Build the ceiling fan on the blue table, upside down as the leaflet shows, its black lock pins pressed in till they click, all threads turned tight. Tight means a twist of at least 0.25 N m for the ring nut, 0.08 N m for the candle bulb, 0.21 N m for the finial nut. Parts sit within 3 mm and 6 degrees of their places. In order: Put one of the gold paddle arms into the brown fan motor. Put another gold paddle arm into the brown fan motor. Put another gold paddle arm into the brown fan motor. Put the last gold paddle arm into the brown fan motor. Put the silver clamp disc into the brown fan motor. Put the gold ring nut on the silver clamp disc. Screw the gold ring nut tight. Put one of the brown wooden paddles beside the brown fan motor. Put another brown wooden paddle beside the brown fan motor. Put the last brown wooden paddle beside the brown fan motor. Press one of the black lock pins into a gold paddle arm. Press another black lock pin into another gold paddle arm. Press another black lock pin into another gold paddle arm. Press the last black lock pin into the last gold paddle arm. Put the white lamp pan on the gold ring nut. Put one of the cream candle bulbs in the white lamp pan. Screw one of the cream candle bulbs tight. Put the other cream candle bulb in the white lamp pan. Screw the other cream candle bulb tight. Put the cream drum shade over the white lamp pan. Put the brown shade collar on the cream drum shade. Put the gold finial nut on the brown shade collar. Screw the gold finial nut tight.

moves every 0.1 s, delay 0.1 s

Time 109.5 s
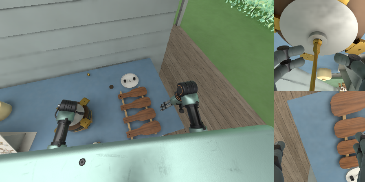C560 R561669316500600500401500490126t500425646i512574647m488574647e574630240 L386680309451586514480505402049t500533630i512467632m488468631e419627222

L507486497
hold
hold
hold
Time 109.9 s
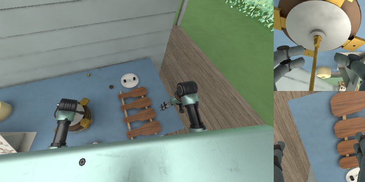C560 R561669316500600500401500490126t500425646i512574647m488574647e574630240 L388677309451586514480505402049t500533630i512467632m488468631e420627221

hold
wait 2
L500499500
hold
hold
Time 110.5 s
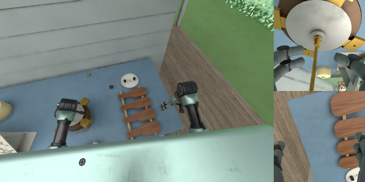C560 R561669316500600500401500490126t500425646i512574647m488574647e574630240 L388677309451586514480505402049t500533630i512467632m488468631e420627222

hold
Lt500501501i500499501m500499502
Lt500509509i500491508m500491509
Lt500523515i500476515m500476515
Lt500535513i500466513m500466513
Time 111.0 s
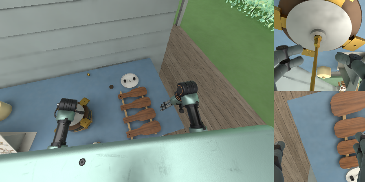C560 R561669316500600500401500490126t500425646i512574647m488574647e574630240 L388677309451586514480505402071t500544640i512456641m488456641e420627222

Lt500531506i500471506m500471506
hold
Lt500507499i500493500m500494500
Li500498500m500498500
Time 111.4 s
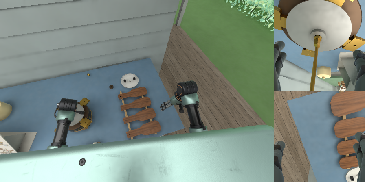C560 R561669316500600500401500490126t500425646i512574647m488574647e574630240 L388677309451586514480505402126t500575646i512426647m488426647e420627222

hold
L503498493501499501500t500492500i500508500m500507500
L508495482503498501500t500488500i500512500m500512500
L511495468505496501500t500489499i500511499m500511499
L510502453504494501500t500491499i500510499m500510499
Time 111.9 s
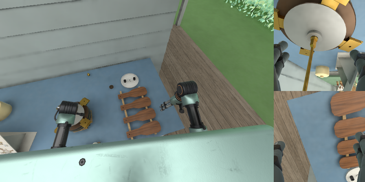C561 R561669316500600500401500490126t500425646i512574647m488574647e574630240 L391676302450585516484508402110t500564646i512438647m488438647e421626213

L505511443501493500500t500493500i500511500m500511500
L497518442498492500500t500494500i500512500m500512500
L490522442495491500500t500494500i500512500m500512500
L485524445494491500500t500494500i500512500m500511500
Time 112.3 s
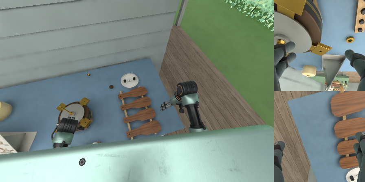C560 R561669316500600500401500490126t500425646i512574647m488574647e574630241 L390683278448585508495506400088t500556646i512451647m488451647e418618195

L481524447494491500500t500493500i500512500m500512500
L476525447494491500500t500492500i500510500m500511500
L470526451495490500500t500491500i500505500m500505500
L463528458498488499500t500490500i500503500m500504500
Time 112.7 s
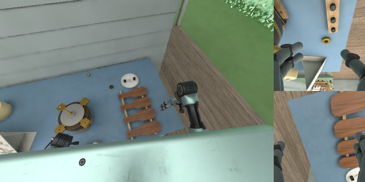C560 R561669316500600500401500490126t500425646i512574647m488574647e574630240 L380694255448585493509498400067t500547646i512463647m488463647e407608188

L458530470502485496500t500491500i500502500m500502500
L453530486507482494500t500499500i500504500m500504500
L456524500510482494500t500490498i500511498m500510498
L468515508510485496500t500498500i500501500m500501500
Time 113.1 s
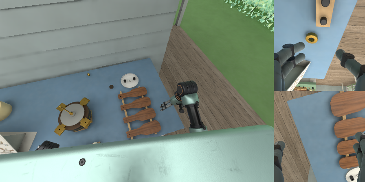C560 R561669316500600500401500490126t500425646i512574647m488574647e575630240 L361707247457589489533504406054t500539645i512468646m488468646e395603194

L480508509508490497500t500497500i500497500m500497500
L492502505504496499500
L499499501
hold
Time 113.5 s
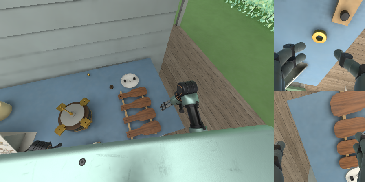C560 R561669316500600500401500490126t500425646i512574647m488574647e574630240 L355709250460591491542510410053t500536645i512466646m488466646e392603197

L501499499500500500500
hold
hold
L497509499
L493520498
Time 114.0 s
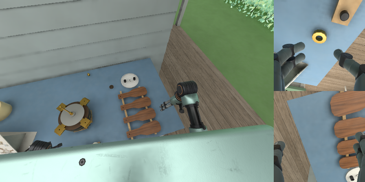C560 R561669316500600500401500490126t500425646i512574647m488574647e574630240 L355711250460591491542510410054t500536645i512465646m488465646e393604198

L490527498
L489529498
L491525498501500500500
L494516498
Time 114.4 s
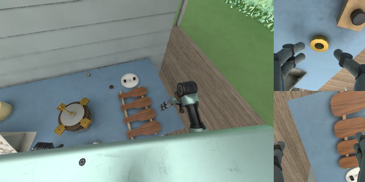C560 R561669316500600500401500490126t500425646i512574647m488574647e574630240 L350723249460591491542510410054t500536645i512465646m488465646e399613205

L497508498
hold
hold
hold
